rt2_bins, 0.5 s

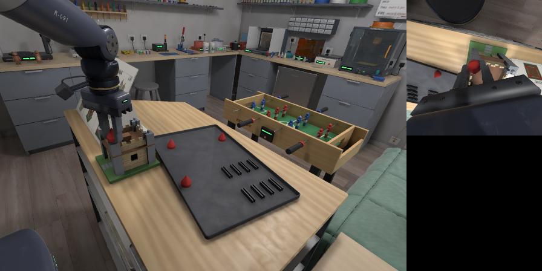R 364 245 141, 0 1 -100, -48 88 1, 29. Base. Camera 238 -267 429, 56 66 -50, 78 -62 6

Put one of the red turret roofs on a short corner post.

0 127 128 121 128 128 128 208 128 128 128
